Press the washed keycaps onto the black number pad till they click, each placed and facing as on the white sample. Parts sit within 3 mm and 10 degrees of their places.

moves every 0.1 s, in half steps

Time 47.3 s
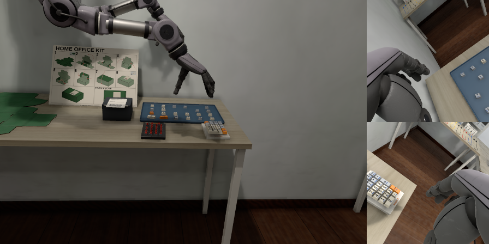C522 R513563480500600500600500509096t515488623i526605624m505606625r484606622l460602603e410503473 L486537593500600500400500491096t515512623i526395624m505394625r484394622l460398603e387510573

hold
B500500497
B500500489
B499499479
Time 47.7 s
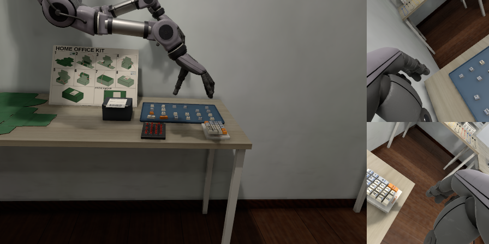C522 R513563477500600500600500507096t515488623i526605624m505606625r484606622l460602603e409503473 L488537591500600500400500493096t515512623i526395624m505394625r484394622l460398603e388510572

B499499467
B498499457
B498499447
B497499438
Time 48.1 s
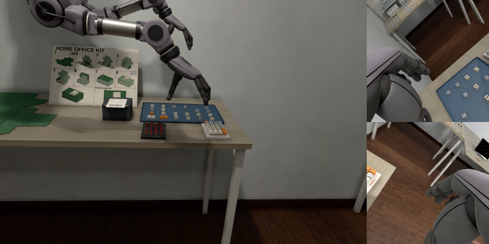C522 R507563456500600500600500494096t515488623i526605624m505606625r484606622l460602603e404503466 L497537572500600500400500506096t515512623i526395624m505394625r484394622l460398603e395510568

B497499432
B497498425
B497498420
B497498417
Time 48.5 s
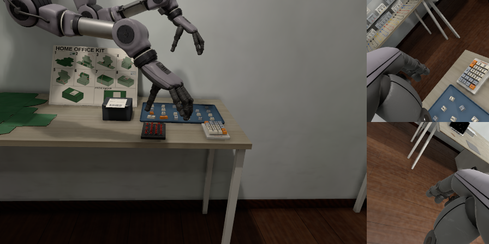C522 R491563424500600500596500472096t515488623i526605624m505606625r484606622l460602603e394503457 L507537539500600500404500528096t515512623i526395624m505394625r484394622l460398603e406510558

B497499417
B497499416
B497498417
B497498420
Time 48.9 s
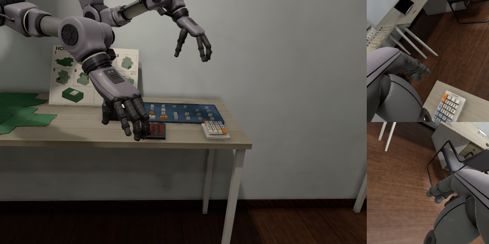C522 R467563394500600500587500450096t515488623i526605624m505606625r484606622l460602603e380503449 L510537502500600500413500550096t515512623i526395624m505394625r484394622l460398603e416510544

B497498428
B498499433
B498499441
B498499449
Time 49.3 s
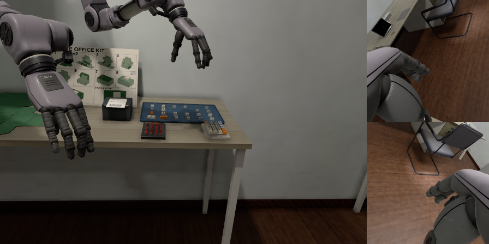C522 R443563375500600500576500435096t515488623i526605624m505606625r484606622l460602603e367503445 L505536473500600500424500565096t515512623i526395624m505394625r484394622l460398603e421510531

B498499458
B499499468
B500500479
hold
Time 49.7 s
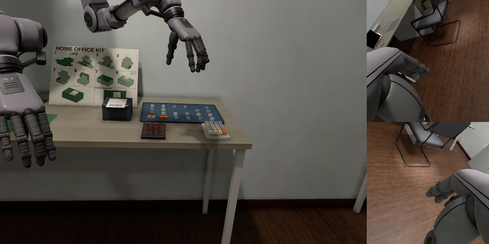C522 R432563368500600500570500429096t515488623i526605624m505606625r484606622l460602603e361503444 L502537460500600500430500571096t515512623i526395624m505394625r484394622l460398603e423510524

hold
hold
hold
hold
R500502500 L500502500
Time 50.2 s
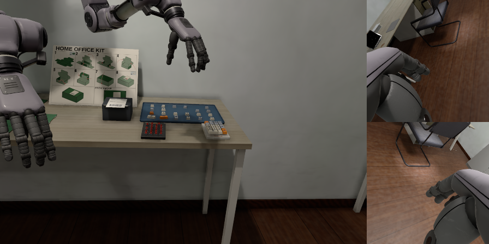C522 R432563368500600500570500429096t515488623i526605624m505606625r484606622l460602603e361503444 L502537461500600500430500571096t515512623i526395624m505394625r484394622l460398603e423510524

R500514500e500512500 L500512500e500512500
R500528500e500530500 L500528500e500530500
R498542500e500542500 L498544500e500542500
R500552500e500544498 L500554500e498544500
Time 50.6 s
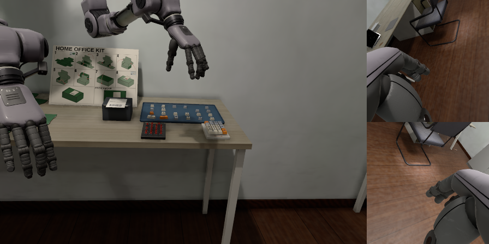C522 R432570368500600500570500429096t515488623i526605624m505606625r484606622l460602603e361508444 L502543461500600500430500571096t515512623i526395624m505394625r484394622l460398603e423515524

R500554500e500542498 L500552500e498544500
R500546500e500542500 L500544500e500542500
R500542500e500542500 L500544500e500542500
R500542500e500542500 L500542500e500542500
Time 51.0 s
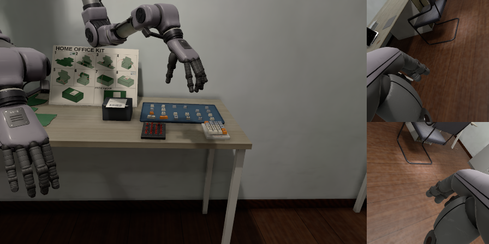C522 R432580368500600500570500429096t515488623i526605624m505606625r484606622l460602603e361516443 L502553461500600500430500571096t515512623i526395624m505394625r484394622l460398603e422524525

R500542500e500544500 L500544500e500544500
R500540500e500544500 L500540500e500542500
R500542500e500544500 L500542500e500544500
R500536500e500544502 L500536500e502542500
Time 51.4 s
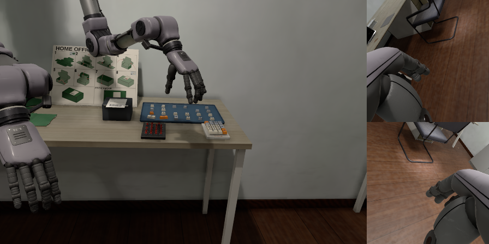C522 R432589368500600500570500429096t515488623i526605624m505606625r484606622l460602603e361525443 L502562461500600500430500571096t515512623i526395624m505394625r484394622l460398603e422533525

R500524500e500538502 L500524500e503538497
R500510500
hold
hold
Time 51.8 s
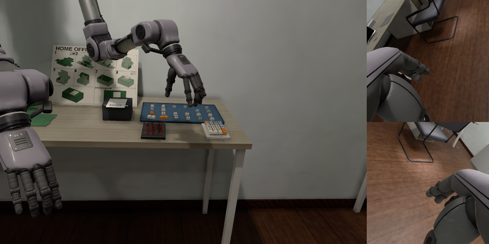C522 R432591368500600500570500429096t515488623i526605624m505606625r484606622l460602603e361530444 L502564461500600500430500571096t515512623i526395624m505394625r484394622l460398603e423538524

L500504500
hold
hold
L500500500m500510500r500504501
Lm500534493r502523499l503512505
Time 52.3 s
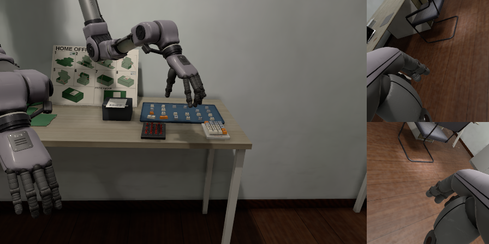C522 R432591368500600500570500429096t515488623i526605624m505606625r484606622l460602603e361530444 L502564461500600500430500571096t515512623i526395624m505396625r484395622l460398603e423538524

Lm500554471r505557480l509542503
Li500501500m500547457r504558455l512561479
Lm500525463r502535451l509546455
Lm500507481l503519457
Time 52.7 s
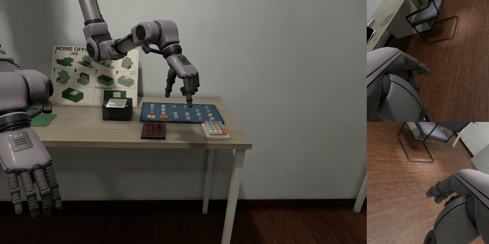C522 R432591368500600500570500429096t515488623i526605624m505606625r484606622l460602603e361530444 L502564461500600500430500571072t515512623i526396625m505455584r489459580l473461583e423538524

Li500499500m500502493l500501478
Lm500500495r500500494l500500493
L499502506500502500500t500498501i499507501l500500498
L496508528500506500500t500494501i499511501
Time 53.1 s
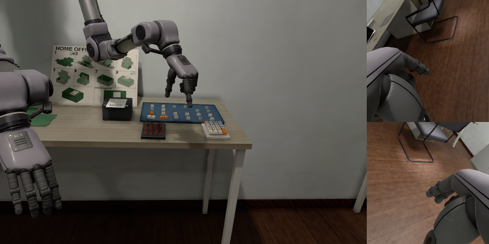C522 R432591368500600500570500429096t515488623i526605624m505606625r484606622l460602603e361530444 L502564461500600500430500571070t515512623i526397625m505456575r489460567l473463560e423538525

L493518557500514500500t500491501i499512500
R500500502 L492528593500522500500t500489501i499510498
L489534614500526500500t500489500i499509493
L489536624500528500500t500494499i499509489
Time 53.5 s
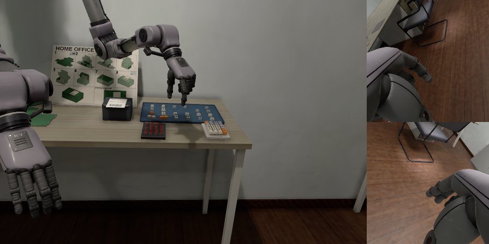C522 R432591368500600500570500429096t515488623i526605624m505606625r484606622l460602603e361530444 L500569477501600500440500580049t515498626i524414623m505456574r489460566l473463560e425537547

L486538629500530502500t500496496i500509487
L486538629499530502500t500494492i499509491
L486538629499532502500t500491488i499509496
L488538627498532500500t500491487i499510499
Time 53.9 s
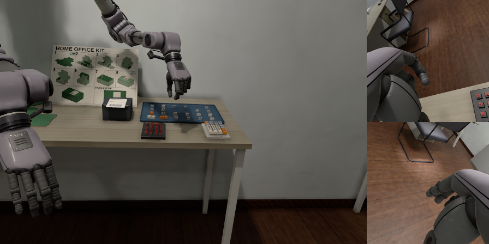C522 R432591368500600500570500429096t515488623i526605624m505606625r484606622l460602603e361530444 L497577504500600500459500591034t515490617i523426610m505456574r489460566l473463560e431520584

L488538627500530500500t500491492i500505500
L488538627500530500500t500490496i500505500
L488536627500530502500t500490499i500504500
L489536624500528502500t500495499
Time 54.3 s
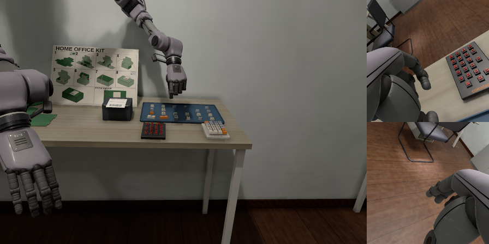C522 R432591368500600500570500429096t515488623i526605624m505606625r484606622l460602603e361530444 L493585530500600500480500598018t515478609i523434610m505456574r489460566l473463560e442493602

L492536617500526502500i500501500
L492538601500524500500t500499500
L491538582500520500500t500498500
L493538555500514502500t500501500i500501500
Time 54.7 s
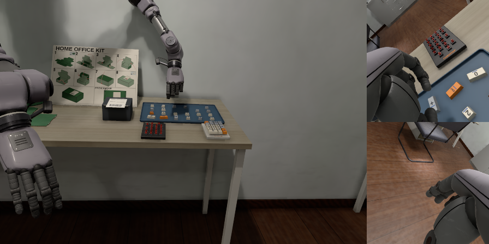C522 R432591368500600500570500429096t515488623i526605624m505606625r484606622l460602603e361530444 L492592551501600500497500600014t516474608i523435610m505456574r489460566l473463560e446484603

L495534532500508502500t500498499i500504499m500500499r500500499l500500499
L499522513t500498500i500499500m500501500r500499500
Lt500498500i500500499m500501500r500499500
L500500502i500498500m500500501r500500501
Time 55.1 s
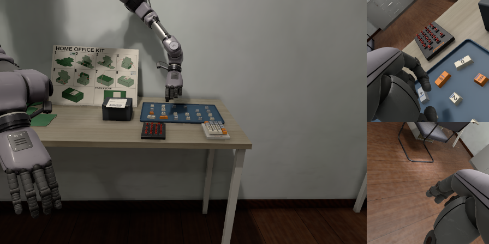C522 R432591368500600500570500429096t515488623i526605624m505606625r484606622l460602603e361530444 L491597555500600500501500600012t516473608i522436609m505457574r489459566l473463559e443490602

Lt500499500m500499500
Li500499501
L500500500500504500500
L497500505500514500500
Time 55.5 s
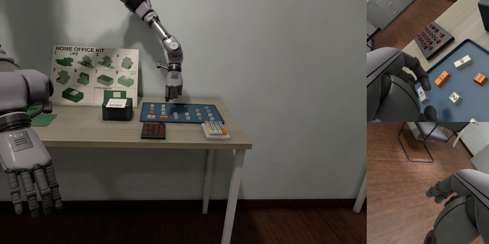C522 R432591368500600500570500429096t515488623i526605624m505606625r484606622l460602603e361530444 L491597555500600500501500600012t516472608i523435610m505456574r489460566l473463559e443490602

L494500508500528500500
L490500511500546500500
L487500515500560500500
L486500518500568502500
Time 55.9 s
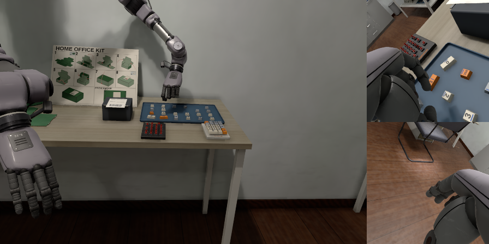C522 R432591368500600500570500429096t515488623i526605624m505606625r484606622l460602603e361530444 L489597557501600500531500595012t516472608i523435610m505456574r489460566l473463559e444494600

L484502520500570502500
L486510518500570502500
L486520518502566500500
L487534515502558500500
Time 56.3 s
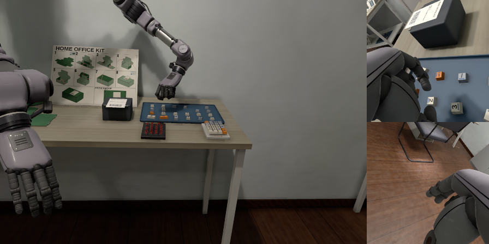C522 R432591368500600500570500429096t515488623i526605624m505606625r484606622l460602603e361530444 L486599561500600499572500570012t516472608i523435610m505456574r489460566l473463559e444504593

L489544513502548500500
L493546506502532501500
L497538503502516501500
L498524500502506500500
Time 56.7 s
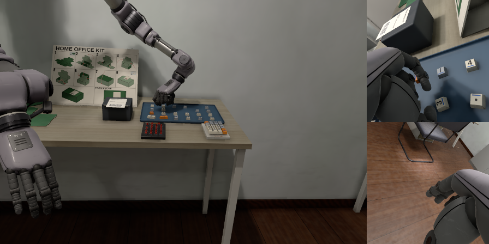C522 R432591368500600500570500429096t515488623i526605624m505606625r484606622l460602603e361530444 L484607563500600500587501550012t516472608i523435610m505456574r489460566l473463559e442514582

hold
hold
hold
hold
L499502502
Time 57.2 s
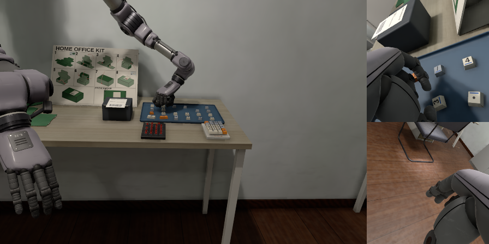C522 R432591368500600500570500429096t515488623i526605624m505606625r484606622l460602603e361530444 L484609563500600500587500549012t516472608i523435610m505456574r489460566l473463559e442515582

L497506505
L497508505
L497508503
L499508502
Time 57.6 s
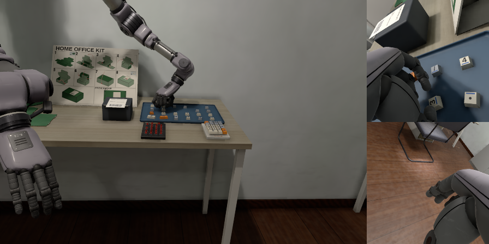C522 R432591368500600500570500429096t515488623i526605624m505606625r484606622l460602603e361530444 L484610564500600500587500549012t516472608i523435610m505456574r489460566l473463559e442516581

L500508502
L500508500
L500510498
L500510500
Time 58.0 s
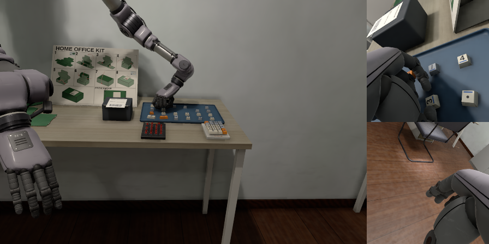C522 R432591368500600500570500429096t515488623i526605624m505606625r484606622l460602603e361530444 L484612564500600500587500549012t516472608i523435610m505456574r489460566l473463559e442517579

L500510500
L500508500
L500510500
L500510500
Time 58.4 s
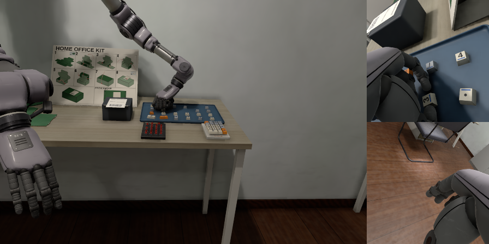C522 R432591368500600500570500429096t515488623i526605624m505606625r484606622l460602603e361530444 L484614564500600500587500549012t516472608i523435609m505456574r489460566l473463559e442518577

L500500500
hold
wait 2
L500500500
hold
